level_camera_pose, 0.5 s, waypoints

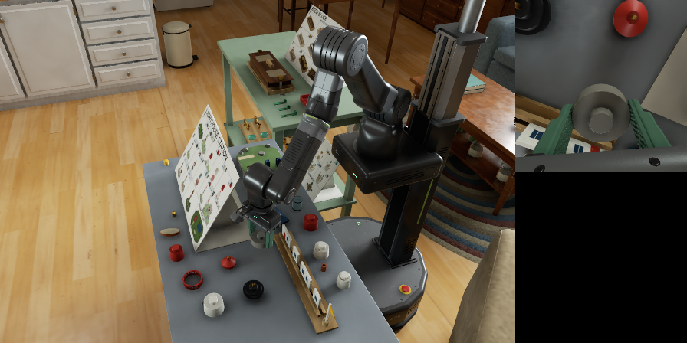R 3 919 812, -1 100 0, -72 0 69, 57. Base. Camera 1739, 0 63 77, 100 1 0
R501730453499600500428500569057 B500500500

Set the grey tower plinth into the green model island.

R503726503500600500406500533053
